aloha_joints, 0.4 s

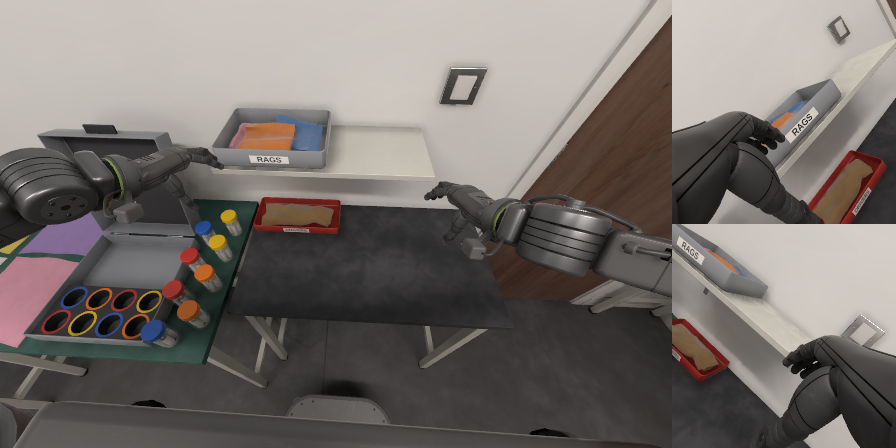R joints 85 76 -92 144 34 -53 75, 447 -172 345, 29 21 -93, 92 22 34, 79, tips 12 -7 104, 18 85 105, 3 85 105, -11 86 102, -23 84 87. L joints 77 93 -77 132 69 -30 30, 466 272 387, 35 -24 -91, -84 34 -42, 80, tips 12 7 104, 18 -85 105, 3 -85 105, -11 -85 102, -23 -84 88. Torso joints 843. Base. Camera 128 5 707, 63 4 -78, 6 -100 0
[1.345, 1.631, -1.338, 2.307, 1.210, -0.528, 0.524, 0.99, 0.012, 0.007, 0.104, 0.018, -0.085, 0.105, 0.003, -0.085, 0.105, -0.011, -0.085, 0.102, -0.023, -0.084, 0.088, 1.489, 1.326, -1.602, 2.510, 0.592, -0.931, 1.309, 0.98, 0.012, -0.007, 0.104, 0.018, 0.085, 0.105, 0.003, 0.085, 0.105, -0.011, 0.086, 0.102, -0.023, 0.084, 0.087, 0.843, 0.000, 0.000, 0.000]

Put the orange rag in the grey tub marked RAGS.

[1.307, 1.659, -1.378, 2.341, 1.103, -0.449, 0.594, 0.98, 0.013, 0.007, 0.104, 0.018, -0.085, 0.105, 0.003, -0.086, 0.105, -0.011, -0.086, 0.102, -0.024, -0.084, 0.088, 1.417, 1.439, -1.631, 2.497, 0.507, -0.810, 1.292, 0.98, 0.012, -0.006, 0.104, 0.018, 0.086, 0.105, 0.003, 0.084, 0.105, -0.011, 0.086, 0.102, -0.024, 0.085, 0.087, 0.843, 0.000, 0.000, 0.000]
